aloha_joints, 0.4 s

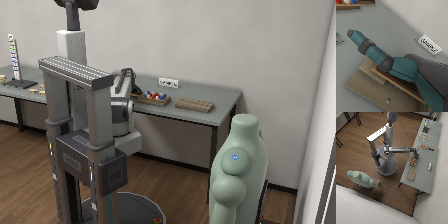R joints -43 92 50 -9 -63 26, 511 419 774, -13 3 -99, 93 34 -11, 0, tips 122 21 42, 19 31 95, 5 30 93, -9 29 92, -38 121 81. Torso joints 465. Base. Camera -989 -1329 1673, 67 62 -40, 69 -73 2
[-0.744, 1.607, 0.050, -0.154, -1.092, 0.455, 0.00, 0.122, 0.021, 0.042, 0.019, 0.031, 0.095, 0.005, 0.030, 0.093, -0.009, 0.029, 0.092, -0.038, 0.121, 0.081, 0.465, 0.000, 0.000, 0.000]

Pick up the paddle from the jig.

[-0.745, 1.672, 0.052, -0.141, -1.181, 0.442, 0.00, 0.122, 0.021, 0.041, 0.019, 0.028, 0.090, 0.005, 0.030, 0.093, -0.010, 0.029, 0.092, -0.038, 0.120, 0.082, 0.466, 0.000, 0.000, 0.000]
